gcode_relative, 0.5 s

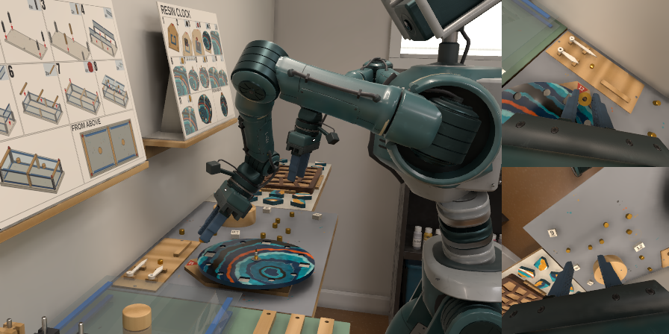R 356 -272 143, 19 -6 -98, 29 96 0, 45. L 504 59 73, 54 26 -80, 43 -90 0, 24. Base. Camera 149 1116 482, 23 -95 -22, -97 -24 2

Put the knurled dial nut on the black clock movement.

T2 G91 G1 X-78.6 Y12.2 Z11.3 A0.4 B0.1 C39.8 S10.8
